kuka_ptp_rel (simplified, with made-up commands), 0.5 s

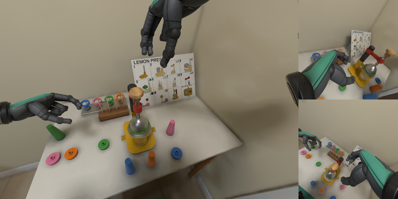R joints 96 37 -43 119 85 -100 57, 399 -42 431, -8 20 -98, 91 41 1, 56, tips 15 11 124, 24 82 126, 7 82 126, -10 41 66, -21 39 59. L joints 103 104 -103 127 135 -36 9, 407 229 239, -9 -83 -55, -99 10 2, 50, tips 15 -14 124, 24 -79 125, 6 -79 125, -10 -40 66, -21 -39 59. Torso joints 228. Base. Camera 150 -7 524, 73 -7 -68, -8 -100 1

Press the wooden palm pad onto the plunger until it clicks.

END
